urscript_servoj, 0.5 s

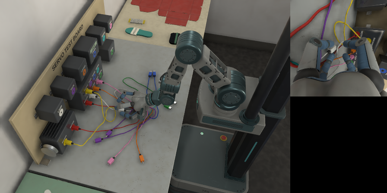R joints -91 88 40 136 -1 -53 43, 534 192 854, 85 5 -53, 41 -68 60, 44, tips 0 -31 158, 31 0 157, 0 32 157, -31 0 158. Torso joints 584. Base. Camera 223 992 1932, 15 -63 -76, -97 -24 1
servoj([-1.5804, 1.5389, 0.6944, 2.3653, -0.0257, -0.9329, 0.7555])
rq_move(185)
set_thumb([0.000, -0.031, 0.158])
set_index([0.031, 0.000, 0.157])
set_middle([0.000, 0.032, 0.157])
set_ring([-0.031, 0.000, 0.158])
set_torso([0.584])
set_base([0.000, 0.000, 0.0000])

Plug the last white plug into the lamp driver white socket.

servoj([-1.6286, 1.7078, 0.7123, 2.3450, -0.2725, -0.8963, 0.4613])
set_thumb([0.000, -0.030, 0.158])
set_index([0.032, 0.000, 0.158])
set_middle([0.000, 0.031, 0.158])
set_ring([-0.032, 0.000, 0.158])
set_torso([0.583])
set_base([0.000, 0.000, 0.0003])
